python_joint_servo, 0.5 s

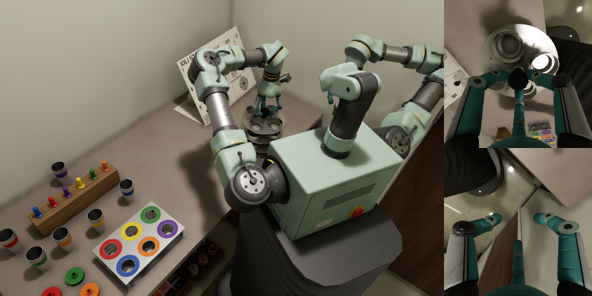R joints 132 68 -117 129 -106 111 -105, 346 -329 215, -1 0 -100, 58 -81 -1, 61, tips 0 -39 147, 33 19 147, -33 19 147. L joints 111 1 -103 87 -97 95 -86, 457 -80 180, 0 0 -100, -76 -65 0, 33, tips 0 24 146, 19 -15 146, -23 -10 147. Torso joints 354. Base. Camera -360 479 969, 63 -30 -72, -39 -92 4
right.servo_j([2.311, 1.188, -2.034, 2.247, -1.854, 1.943, -1.825])
right.gripper.move(0.061)
right.move_thumb(0.000, -0.039, 0.147)
right.move_index(0.033, 0.019, 0.147)
right.move_middle(-0.033, 0.019, 0.147)
left.servo_j([1.929, 0.009, -1.800, 1.515, -1.696, 1.650, -1.508])
left.gripper.move(0.033)
left.move_thumb(0.000, 0.024, 0.146)
left.move_index(0.019, -0.015, 0.146)
left.move_middle(-0.023, -0.010, 0.147)
torso.move(0.354)
base.move(0.000, 0.000, 0.000)

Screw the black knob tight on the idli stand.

right.servo_j([2.312, 1.189, -2.033, 2.249, -1.853, 1.944, -1.824])
right.gripper.move(0.062)
left.servo_j([1.986, 0.021, -1.780, 1.498, -1.660, 1.702, -1.536])
left.gripper.move(0.070)
left.move_thumb(0.000, 0.043, 0.146)
left.move_index(0.037, -0.022, 0.146)
left.move_middle(-0.038, -0.021, 0.146)
